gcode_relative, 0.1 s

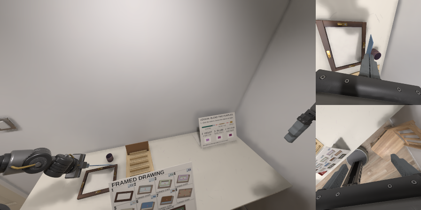R 452 -379 564, 0 0 -100, 0 -100 0, 110. L 367 533 162, 45 12 -89, 85 26 46, 0. Base. Head 14 32. Camera 137 23 822, 82 21 -53, 25 -97 0

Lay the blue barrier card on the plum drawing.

T2 G91 G1 X-12.6 Y-0.4 Z-9.6 A0.7 B-1.8 C-0.8 S0.2
